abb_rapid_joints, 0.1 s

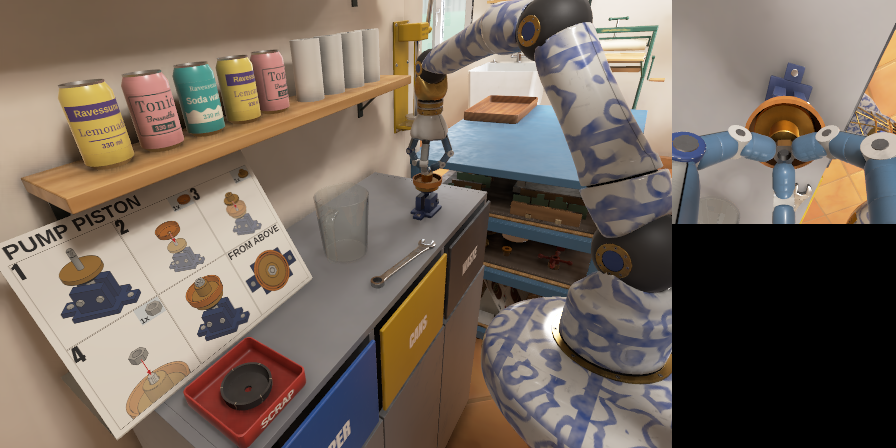R joints 27 30 -2 80 1 69 161, 521 -248 115, 2 -1 -100, -98 18 -2, 15, tips 0 -16 131, 13 8 132, -13 7 133. Torso joints 511. Base. Camera 62 588 485, 61 -64 -48, -75 -66 -8
MoveAbsJ [27.1,30.4,-1.8,79.6,1.1,68.8,161.3], vmax, fine, tool0;
g_MoveTo 14.9;
Set_thumb [0.0,-15.9,131.3];
Set_index [13.3,7.9,132.2];
Set_middle [-13.2,7.4,132.7];
Set_torso [510.6];
Set_base [0.0,0.0,0.0];

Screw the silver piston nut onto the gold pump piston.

MoveAbsJ [27.1,30.5,-1.7,79.5,1.0,68.9,161.1], vmax, fine, tool0;
g_MoveTo 23.9;
Set_thumb [0.0,-21.9,132.3];
Set_index [18.3,11.0,132.1];
Set_middle [-19.2,10.4,132.7];
Set_base [0.1,0.1,0.0];
